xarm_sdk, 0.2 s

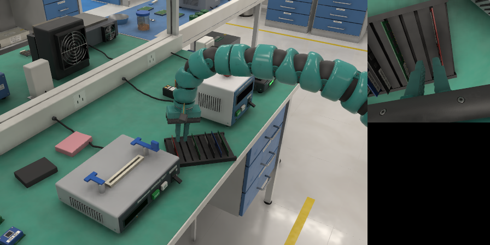R 603 -649 60, 6 -1 -100, 100 -3 6, 15. Camera 826 359 797, -19 -82 -55, -98 22 1
arm.set_servo_cartesian([602.7, -648.6, 60.5, 176.6, 0.5, 88.5])
arm.set_gripper_position(112)

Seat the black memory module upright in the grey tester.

arm.set_servo_cartesian([565.9, -647.0, 61.1, 178.1, 0.2, 88.5])
